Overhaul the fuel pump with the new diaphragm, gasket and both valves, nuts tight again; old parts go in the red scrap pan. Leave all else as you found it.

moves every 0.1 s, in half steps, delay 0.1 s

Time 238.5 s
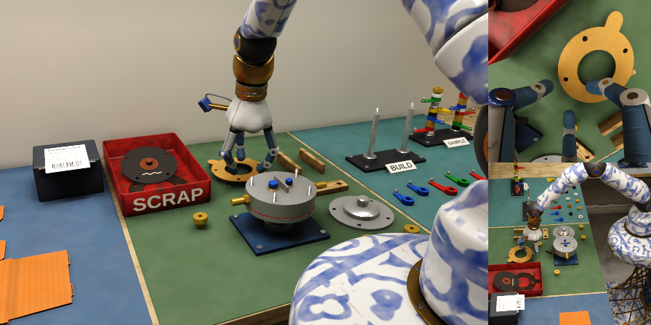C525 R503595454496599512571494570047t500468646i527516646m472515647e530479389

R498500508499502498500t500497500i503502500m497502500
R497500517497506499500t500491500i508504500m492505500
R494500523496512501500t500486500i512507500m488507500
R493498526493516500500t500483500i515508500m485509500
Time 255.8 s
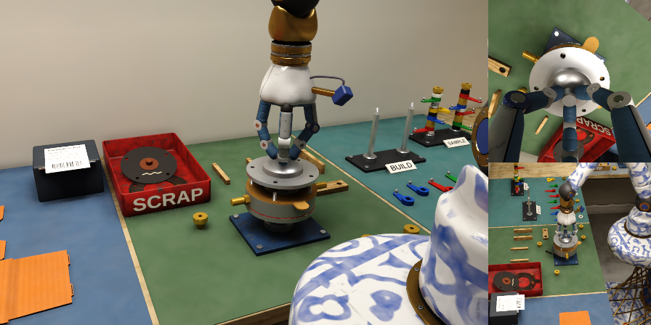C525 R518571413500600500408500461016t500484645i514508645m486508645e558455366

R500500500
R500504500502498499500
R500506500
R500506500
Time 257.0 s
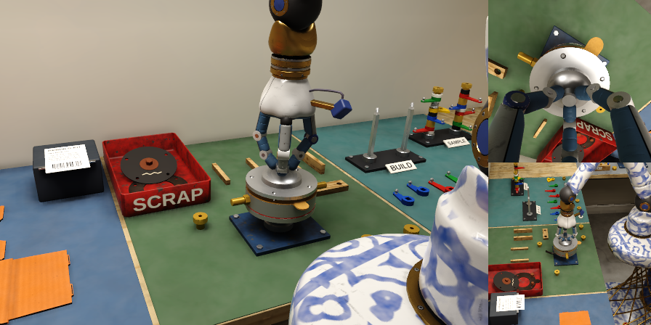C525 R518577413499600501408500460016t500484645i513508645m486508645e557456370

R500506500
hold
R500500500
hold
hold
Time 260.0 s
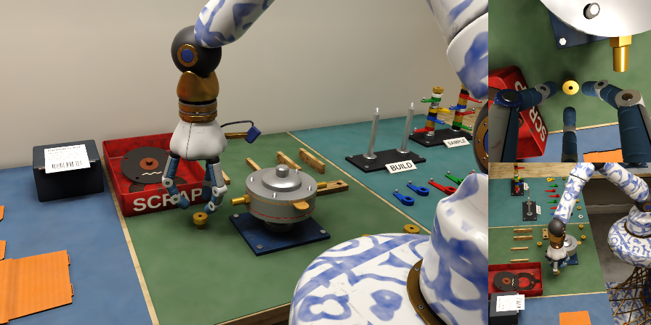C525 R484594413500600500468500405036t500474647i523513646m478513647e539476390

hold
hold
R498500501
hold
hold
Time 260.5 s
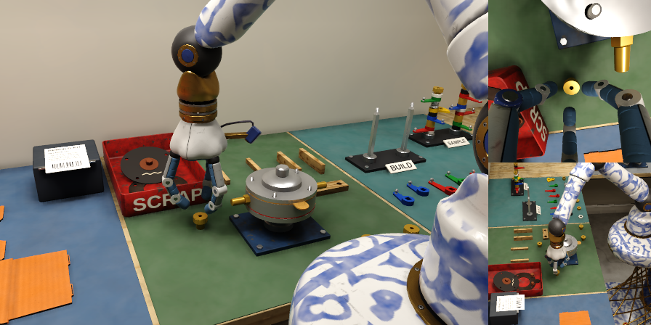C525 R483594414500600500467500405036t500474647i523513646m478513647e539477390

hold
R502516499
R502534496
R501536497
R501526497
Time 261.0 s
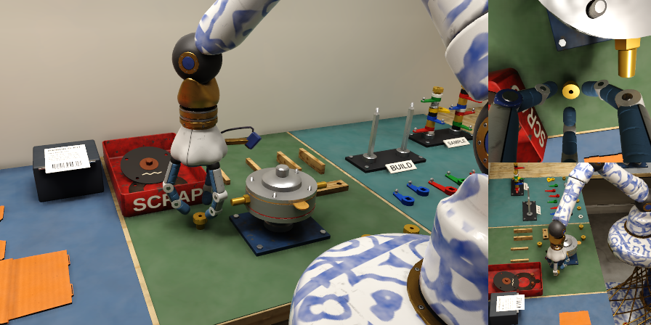C525 R484599413500600500467500405036t500474647i523513646m478513647e537479392

R501514497
R500504500
hold
hold
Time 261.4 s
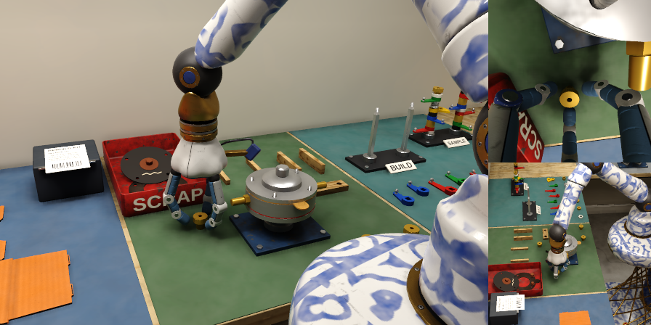C525 R484602413500600500467500405036t500474647i523513646m478513647e537480393

Rt500504500i498499500m503499500
Rt500506500i493496500m508496500
Rt500506500i491495500m505497500
Rt500506500i496498500m505497500
Rt500505500i496497500m504497500
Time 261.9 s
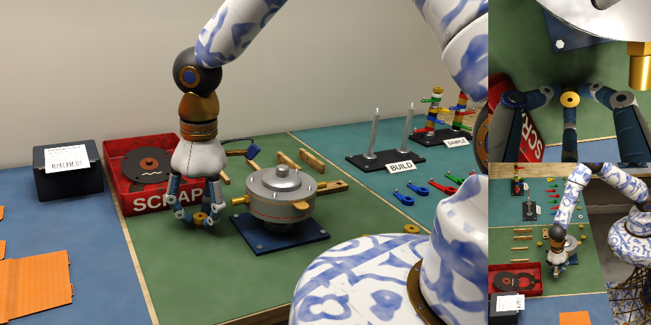C525 R484602413500600500467500405024t500480647i517510647m483510647e537480393

Rt500503498i497498498m505497498
Rt500506497i491495496m509495495
Rt500510495i486493493m514492492
R500494500t500510495i487493493
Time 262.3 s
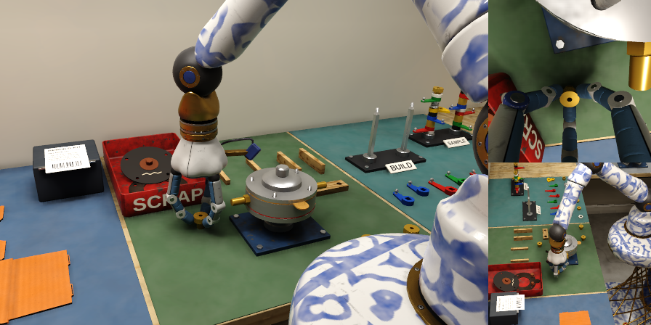C525 R484602413500600500467500405020t500482646i516508646m485509646e537480393

R500470500
R500442500
R500414500
R503402501498496501500
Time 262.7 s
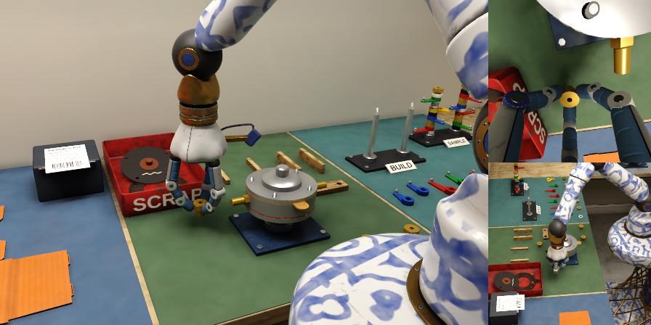C525 R484593413500600501467501405019t500483646i515508646m485509646e539477390

R513422501498478501500
R525448502500454500500
R543462503500428500500
R557464503499408498500
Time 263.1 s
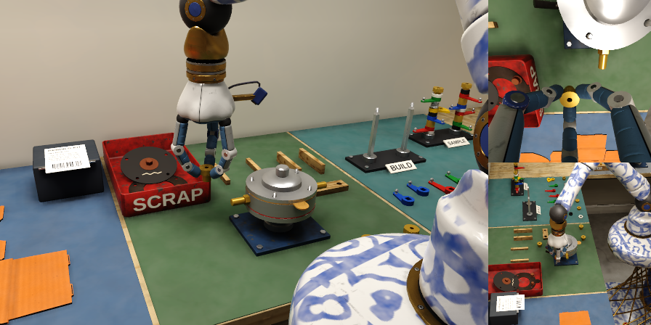C525 R489577414499600501499501400019t500483646i515508646m485509646e550467385

R565468505499398498500e577494500
R565476505498398501500
R557490503498416501500
R543502503499440498500
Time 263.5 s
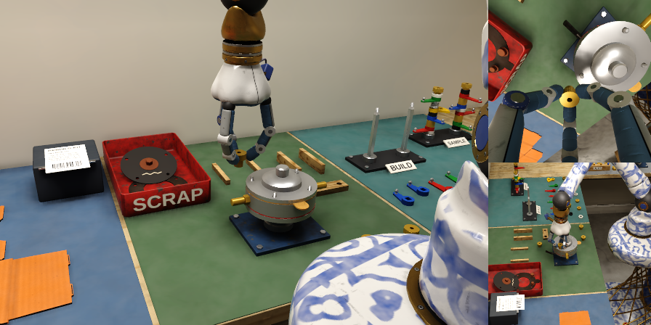C525 R503572415499600500565501424019t500483646i515508646m485509646e566467384

R523512502499468498500
R507516500
hold
Rt500505498i491497496m508494496
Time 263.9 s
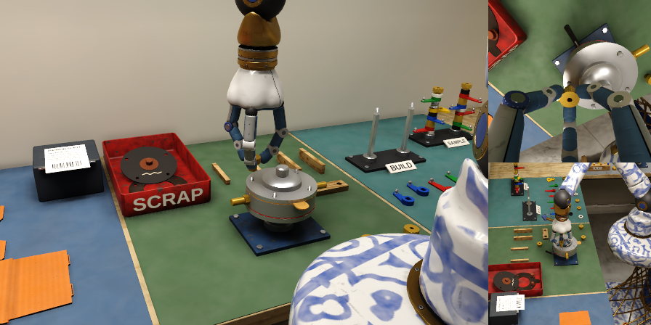C525 R505574415499600499575500434019t500483646i515508646m485509646e568468385

hold
hold
R500502500m509495495
R500504500
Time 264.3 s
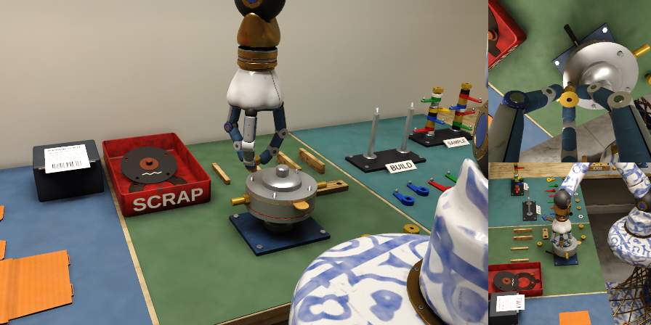C525 R505574415499600500575500434020t500482646i515509646m484508647e568468386

R500506500
R500508500
R500508500t500507497i491495495m510495495
R500508500
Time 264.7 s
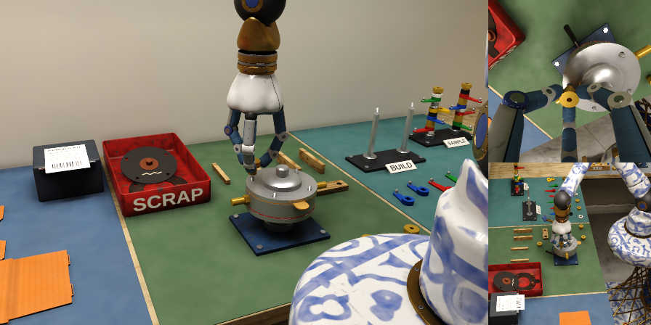C525 R505576415499600500575500434020t500482646i515509646m484508646e568469386

R500510500m511495495
R500510500
R500508500
hold
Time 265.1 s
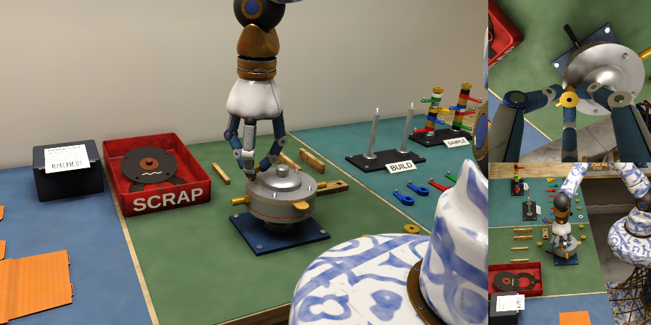C525 R505578415499600499575500434019t500482646i515509646m484509646e568469387

R500500500t500508497i489494495m512493494
Rt500509496i488494494m512493493
hold
Rt500508496
Rm512493494
hold
Rt500509496
R501498502500516500500t500512495i484491491m517490491
R501498502500540500500t500512494m517490490
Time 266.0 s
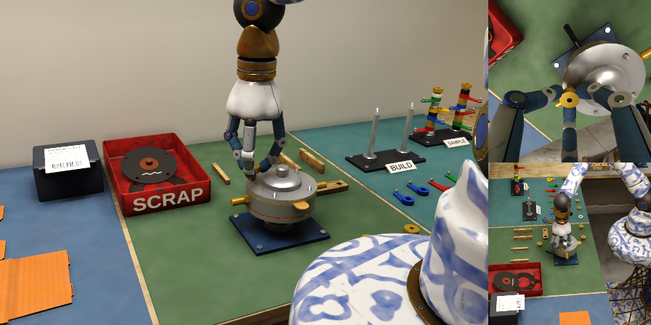C525 R505578415499600499574500432019t500482646i515508646m485509646e567470387

R500500500502570499500t500513494i483491490m518489489
R500500500502598499500
R500498500500614500500
R501498502500618500500
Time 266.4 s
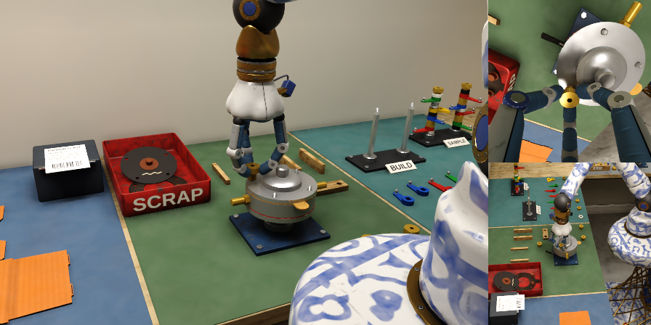C525 R505578415499600500513500401018t500483646i515508646m485509646e561465382

R501498502500618500500
R500498500500618500500
R500500500500618500500
R500500500500618500500
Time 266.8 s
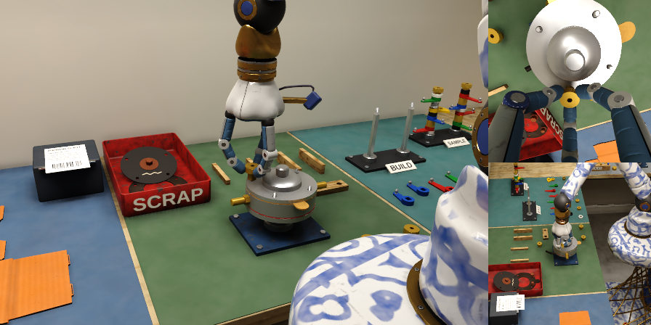C525 R505578415499600500431500427018t500483646i515508646m485509646e554461377

R501498502500616500500
R501498502500618500500
R501498502500618500500
R500500500499618498500
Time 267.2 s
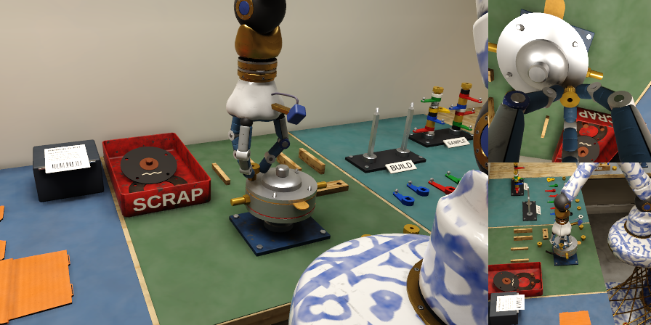C525 R505578415499600500400499507018t500483646i516508646m486509646e548459373

R500500500499618498500
R501498502500618500500i481492490m516488490
R501498502500618500500
R500500500500616500500
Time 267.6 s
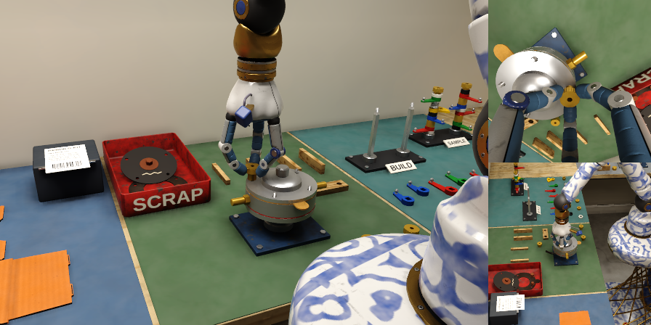C525 R506578415500600500442500582018t500483646i515508646m486509646e543458370

R500500500502616499500
R500498500502618499500
R501498502500618500500
R501500502500618500500e485500491
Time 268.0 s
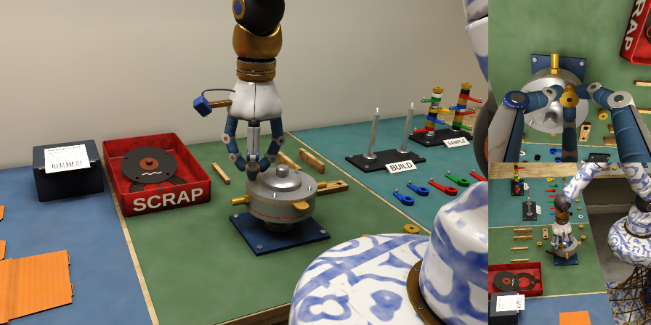C525 R505578415500600500526500597018t500482646i515508646m485508646e537458366

R500500500500618500500
R502498499500618500500
R500498500500616500500
R500500500500618500500
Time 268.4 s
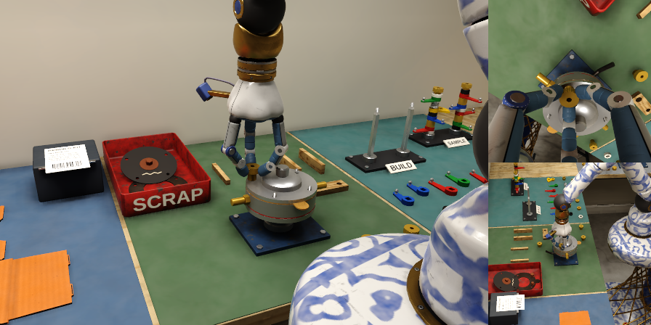C525 R506578415500600500591500541018t500482646i514508645m485508646e533458364

R500500500500618500500
R500498500502616499500
R500498500501618497500
R500500500500618500500
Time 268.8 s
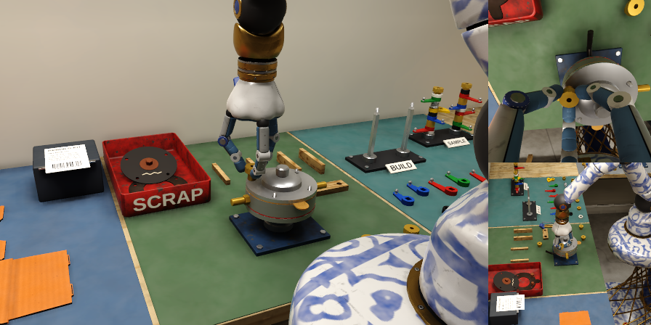C525 R506578415500600501589500455018t500482646i514508646m484508646e528459360

R500500500500616500500
R500500500500614500500e455514475
R500500500500582500500e454516473
R498498501500536500500
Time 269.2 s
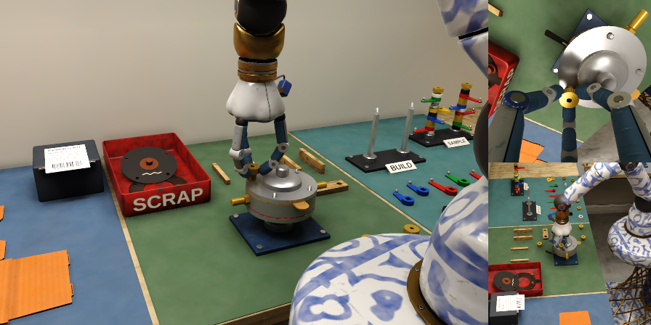C525 R506578415500600501537501407018t500483646i514509646m485508646e522460357

hold
hold
R500498500502492499500t500511494i485491491m516491491
R500496500500484500500t500505498i493496497m507496497e495500496
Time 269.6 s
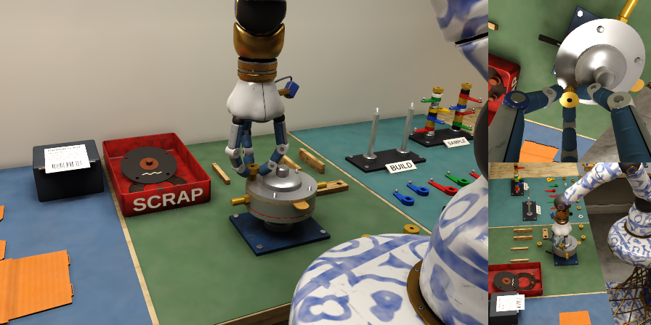C525 R506578415500600501530501405018t500483646i514509646m484508646e519461355

R500496500500472500500t500499500i500500501m500501500
R500498500500456500500i501501500m499501500
R500496500500424500500t500498500i501500500m499501500
R500496500500398500500t500498500i502500499m499501500
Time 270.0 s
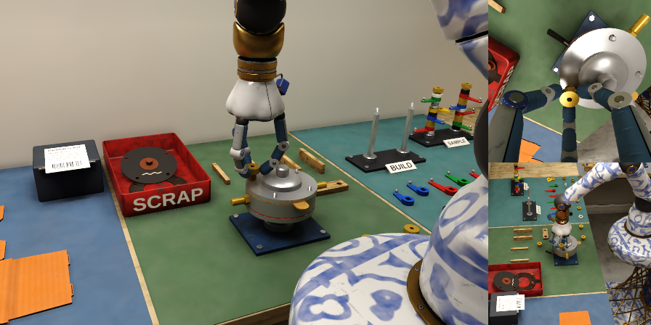C525 R506578415500600501562500421023t500480646i516511647m482509647e520461355

R500498500500384500500t500498499i502500499m498501499
R501498502500382500500i502501499
R501498502500382500500t500499500
R502500499500384500500i502501500m499501500
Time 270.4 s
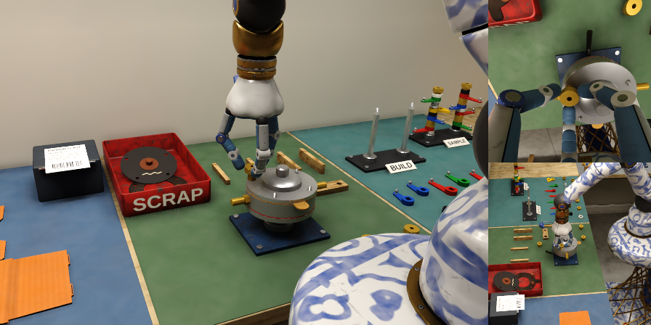C525 R506577415500600501600500497027t500479646i518511646m481510646e526459359

R500500500500382500500t500499501i502501501m499501501
R500500500500382500500t500499501
R500500500498384501500
R500500500498384501500t500499500
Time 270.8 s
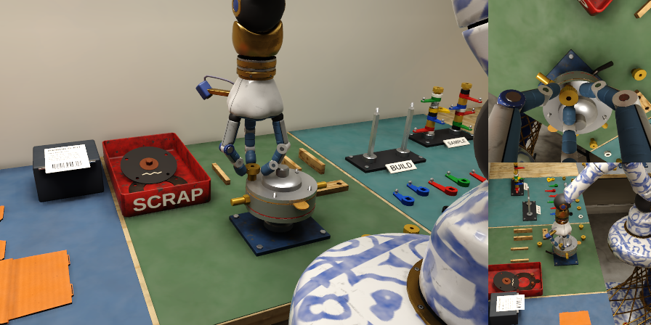C525 R506577415500600500566500575030t500477647i520512646m480511647e532458362

R500498500500384500500
R500498500500384500500
R500500500500382500500
R500500500500382500500
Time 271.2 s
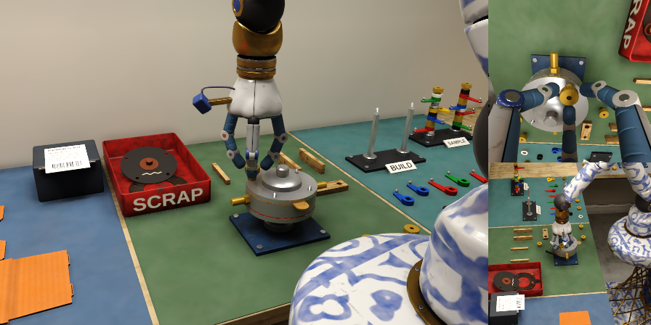C525 R506577415500600501484499599031t500477647i520512646m480511647e536458365

R502500499500384500500
R502500499498384501500
R500500500498382501500
R500500500500382500500
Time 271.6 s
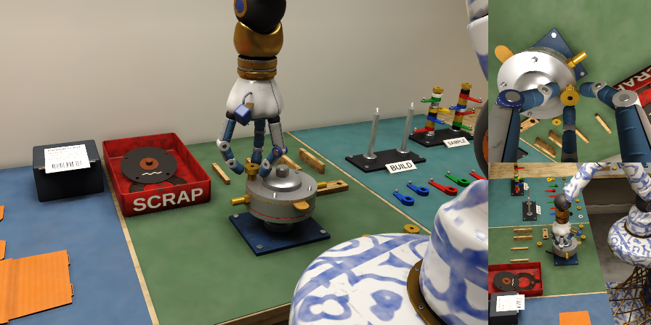C525 R506577415499600500414499551031t500477647i520512646m480511647e541458368

R500498500500382500500
R500498500500382500500
R500500500500384500500
R500502500500384500500
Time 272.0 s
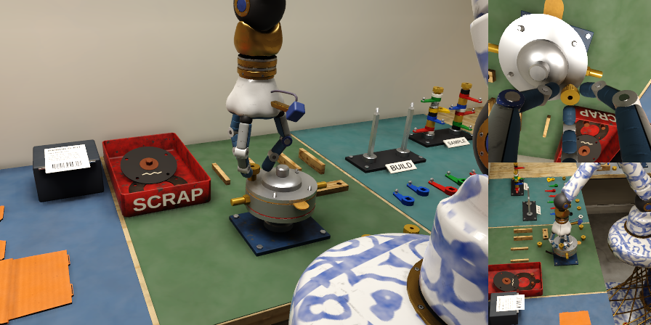C525 R506577415500600500406500465031t500477647i520512646m480511647e546458371

R500500500500384500500
R500500500500382500500
R500500500500382500500
R500500500500382500500
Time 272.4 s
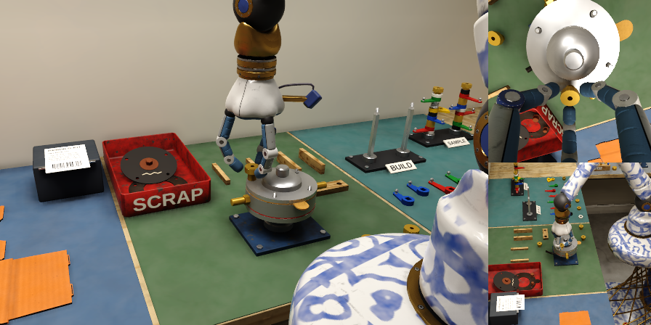C525 R505577415500600500457500410031t500477647i520512646m480511647e550460374

R500500500500384500500e537514524
R502500499500384500500
R501500502498384501500
R500502500498392501500
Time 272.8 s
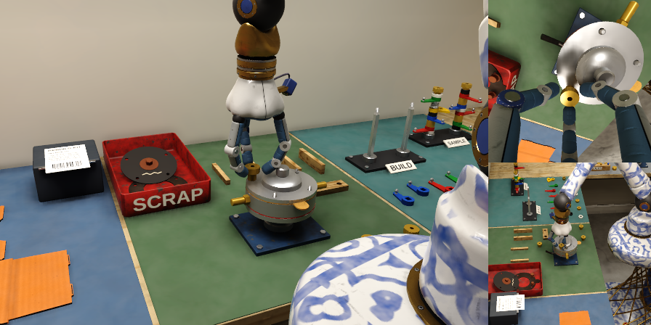C525 R505577415500600500552500415031t500477647i520512646m480511647e559464381

R500502500501432502500
hold
R499498498500496500500
hold
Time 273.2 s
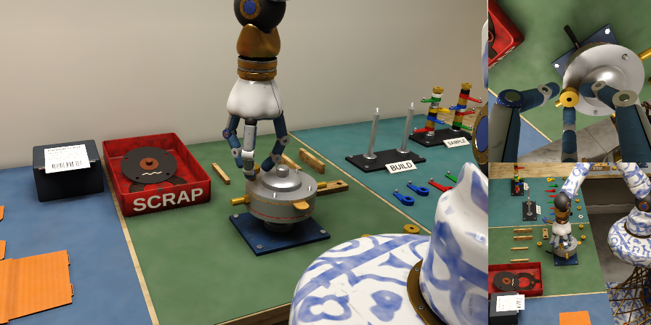C525 R505578415499600500575501434031t500477647i520512646m480511647e562465382

R500500500
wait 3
R499500498
hold
hold
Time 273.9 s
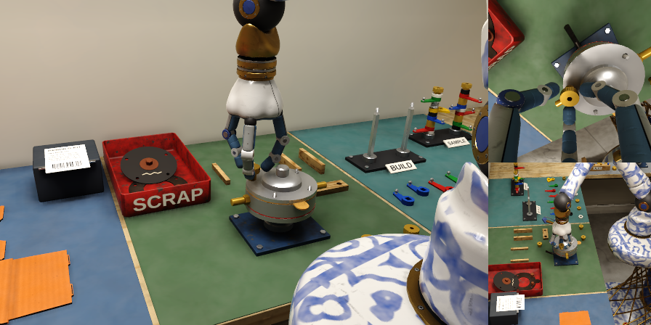C525 R505578415499600500575500434031t500477647i520512646m480511647e561465382

hold
R502500499500504500500t500505500i496497500m505498500
R502502499500508500500
R500502500500512500500t500505500i496497500m505498500
R500500500500514500500t500501499i499500499m501499499
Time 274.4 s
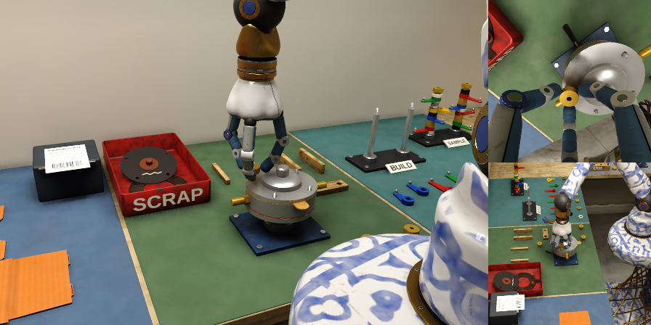C525 R505578415499600500572501431023t500480647i517510647m483510647e561465382

R500500500500516500500t500504498i494497497m506496497
R500500500500524500500t500510495i487493493m513492493
R500500500500560500500t500515493i482490489m518489489
R500500500500598500500i483490490m517490490
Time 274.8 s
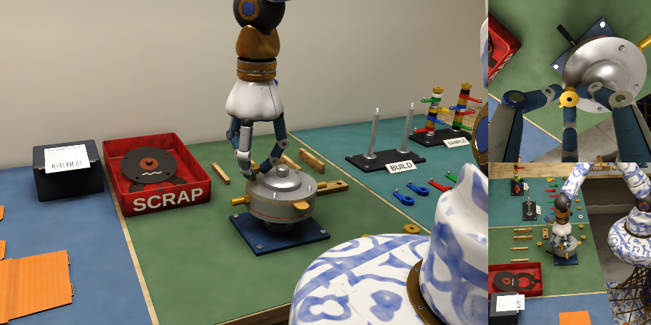C525 R505578415499600500559500419020t500482646i516509646m485509646e559464381

R500498500500614500500m516490490
R500498500500618500500t500513494
R500498500500618500500i483491491
R500498500500618500500
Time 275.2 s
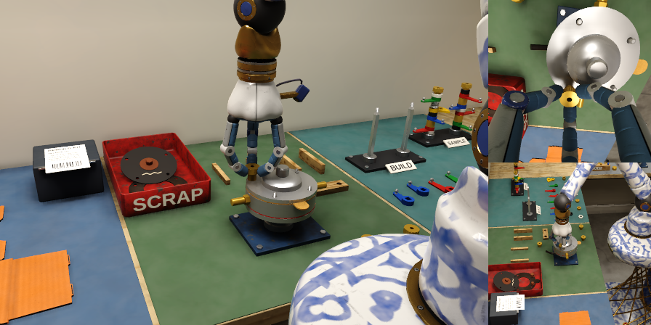C525 R505578415499600500478500403019t500482646i515508645m486509646e552461376

R502498499499618498500
R502498499499618498500
R502498499500618500500
R502498499500620500500
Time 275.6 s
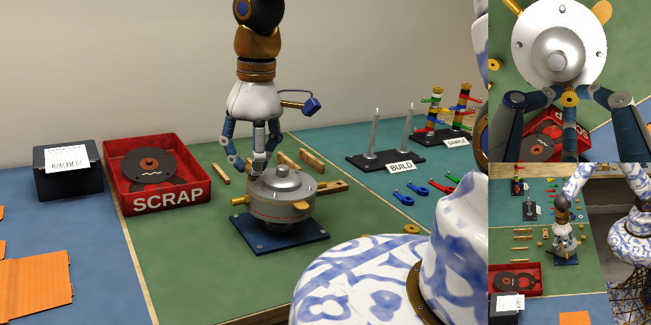C525 R505578415500600500410500456019t500482646i515509645m485509646e547459372

R500498500500618500500
R500498500500618500500
R502498499500618500500
R502498499499618498500
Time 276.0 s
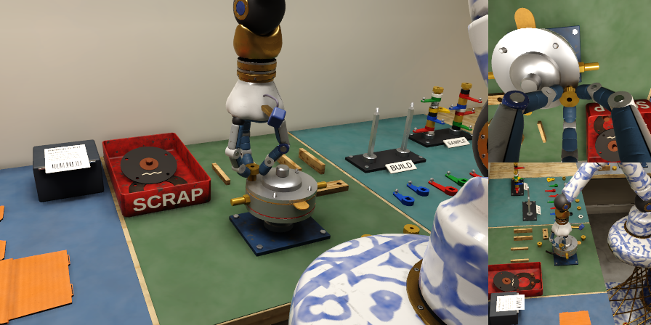C525 R505578415499600500409499542019t500482646i515509646m485509646e541458368

R502498499500618500500
R500498500500620500500
R500498500500620500500
R500498500500618500500
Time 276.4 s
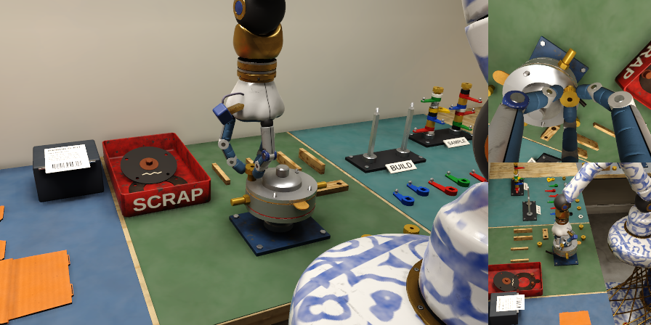C525 R506578415500600500476500597019t500483646i515509646m485509646e536458365

R501498497500618500500
R500498500500618500500
R500498500500618500500
R499498498500620500500
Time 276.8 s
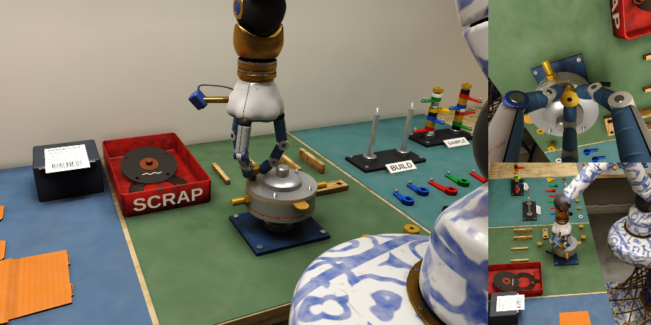C525 R506578415500600500560500580019t500482646i515509646m485509646e531458362

R500500500499620498500
R500498500499618498500
R500498500502618499500
R500500500502620499500
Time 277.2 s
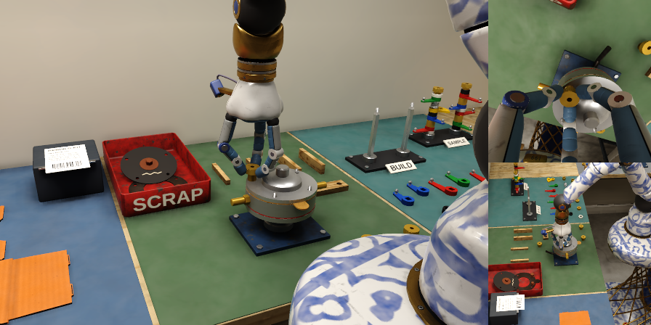C525 R506578415500600500600500504019t500483646i515509646m485509646e526459359

R500498500500618500500
R500498500500618500500
R500498500500618500500
R500500500499612498500e460514479
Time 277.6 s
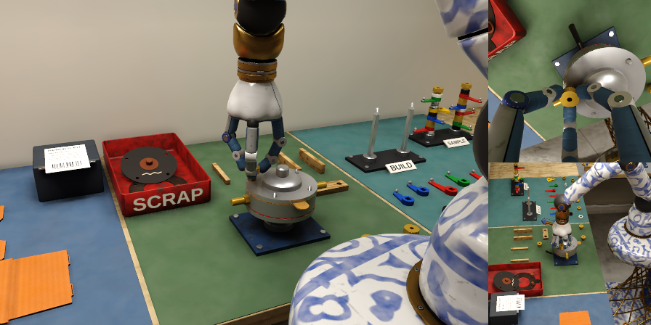C525 R506578415500600500574500433019t500483646i515509646m485509646e521461356

R500498500499570498500
R500498500502524499500
hold
hold
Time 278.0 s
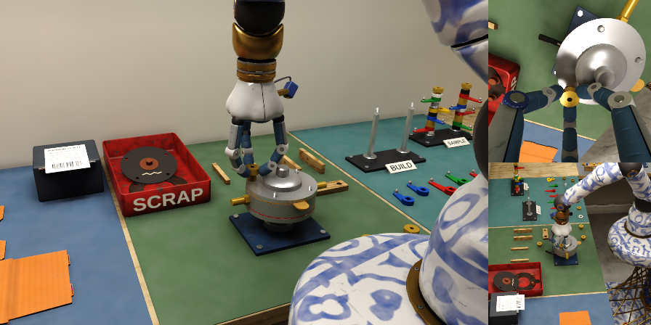C525 R506578415500600501529501404019t500482646i515509646m485509646e516463353

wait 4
Ri484489490m516489491
hold
hold
R501494502500494500500t500507497i492495496m508495496e495502496
R501494502498486501500t500501500i499500500m501500500e493504493
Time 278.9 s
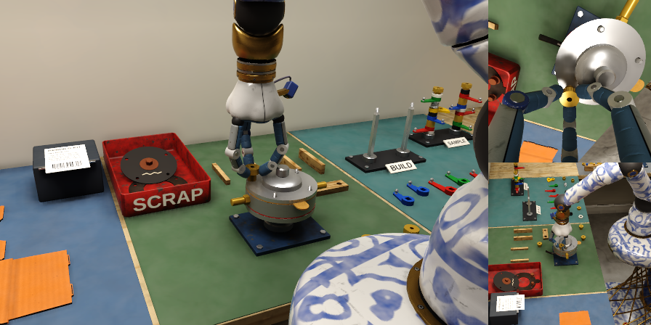C525 R506578415500600501530501405019t500482646i515508646m485508646e515463353

R500494500500474500500t500499500i501500500m500501500
R502496499500456500500t500498500i502500500m499501500
R502496499500424500500t500498499i502500499m499501499
R500496500500398500500t500498500m499501499
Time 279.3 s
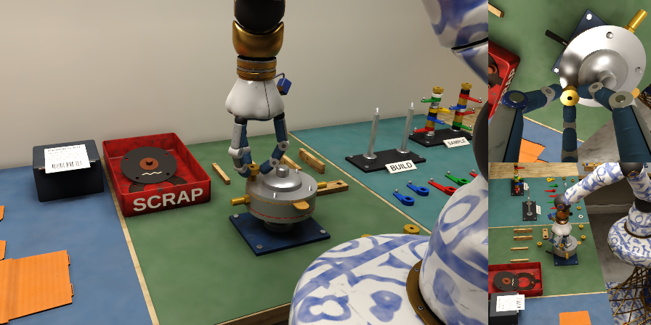C525 R506577415500600501555500416023t500480646i517510646m483510647e517462353

R500498500500386500500m499501499
R500498500500384500500i502501500m498501500
R500500500500384500500t500498500i502501501
R500500500500384500500i502501501m498501501
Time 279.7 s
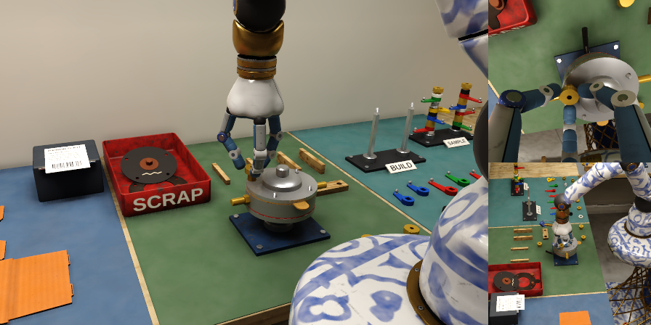C525 R506577415500600501597500475026t500479646i518510646m482511646e522460356

R502500499500382500500
R502498499498382501500i501501500
R500498500498384501500i501501500
R500500500500384500500
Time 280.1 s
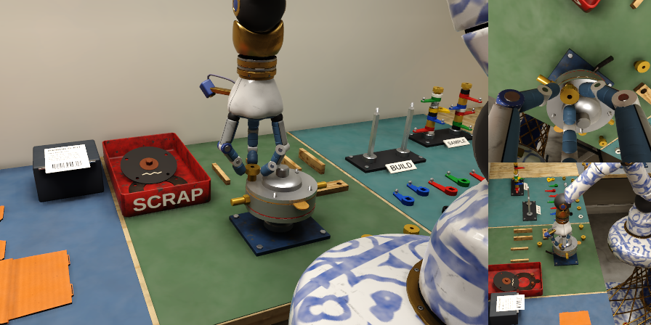C525 R506577415500600501581499559030t500477646i520511646m480511647e528458359

R500500500500382500500
R500500500500382500500
R500500500500384500500
R500498500500384500500
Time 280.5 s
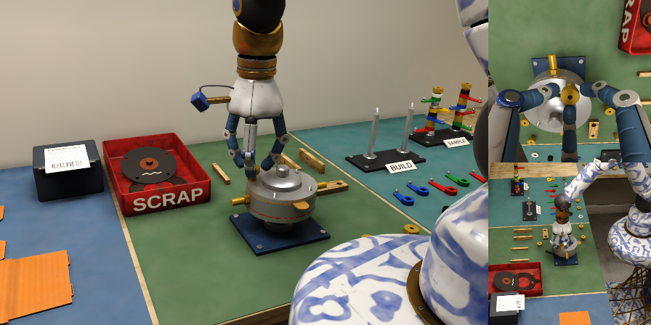C525 R506577415500600501506499600030t500477646i520512646m480511647e533458362

R500498500498382501500
R500500500498382501500
R501500502500384500500
R500500500500382500500
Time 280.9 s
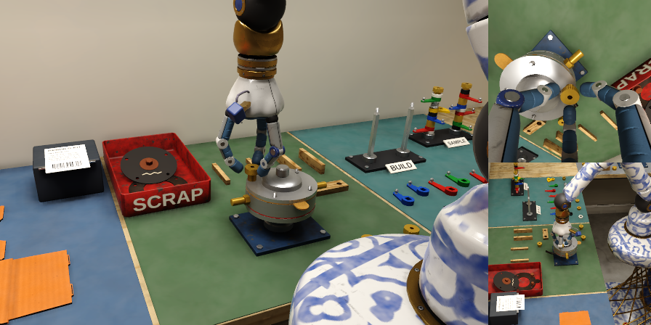C525 R506577415500600500427499568030t500477646i520512646m480511647e538458365

R500500500500384500500
R500500500500382500500
R500500500500384500500
R500500500500384500500
